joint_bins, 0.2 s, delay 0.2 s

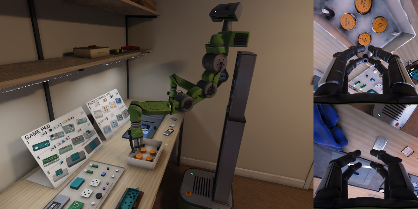R joints -1 -25 46 90 122 145 10, 403 -191 115, 0 0 -100, -40 91 0, 21, tips 18 -18 147, 18 18 147, -18 18 147, -18 -18 147. L joints 40 12 40 43 40 -118 -45, 460 521 89, -1 0 -100, -72 70 0, 4, tips 18 12 145, 18 -9 145, -18 -15 147, -18 14 147. Torso joints 799. Base. Camera 82 1399 730, 27 -90 -35, -95 -30 3

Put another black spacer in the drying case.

128 128 128 128 128 128 128 43 128 128 128 128 128 128 128 128 128 128 128 128 128 128 128 128 128 128 128 0 128 131 129 128 124 130 128 125 129 128 131 130 128 128 128 128
